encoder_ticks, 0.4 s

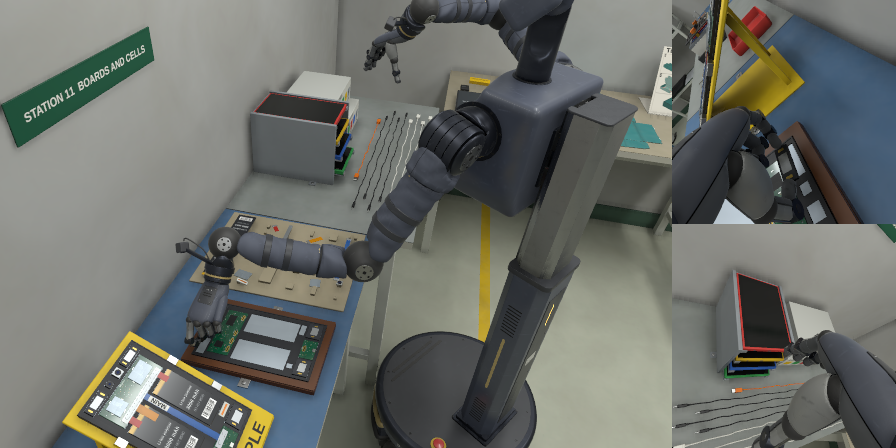R joints 109 27 -85 110 -106 93 -98, 504 -38 429, 0 0 -100, 100 0 0, 96, tips 15 -12 123, 21 106 124, 4 106 125, -13 107 122, -28 104 102. L joints 12 23 45 77 -29 -89 68, 308 698 40, -2 1 -100, 49 -87 -2, 24, tips 16 -20 107, 17 -73 108, 6 -45 63, -10 -42 56, -22 -42 51. Torso joints 739. Base. Camera -428 1020 957, 57 -55 -61, -67 -74 5
3288,2355,1085,3303,841,3103,934,96,15,-12,123,21,106,124,4,106,125,-13,107,122,-28,104,102,2185,2312,2563,2919,1721,1039,2825,24,16,-20,107,17,-73,108,6,-45,63,-10,-42,56,-22,-42,51,739,0,0,2048

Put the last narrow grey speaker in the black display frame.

3288,2355,1085,3302,841,3103,934,96,15,-12,123,21,106,124,4,106,125,-13,107,122,-28,104,102,2199,2323,2574,2867,1706,1051,2864,9,16,-25,105,17,-68,106,6,-45,63,-11,-42,56,-22,-42,51,738,0,0,2048
